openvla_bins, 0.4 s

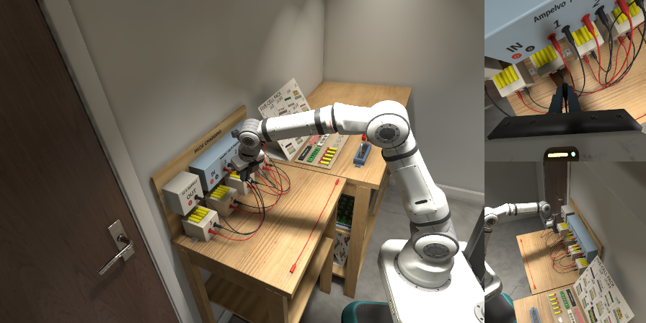R 10 56 1078, -8 64 76, 81 -41 43, 10. Base. Camera 821, -12 -83 -55

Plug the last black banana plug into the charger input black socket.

94 126 131 121 83 98 0 128 128 128
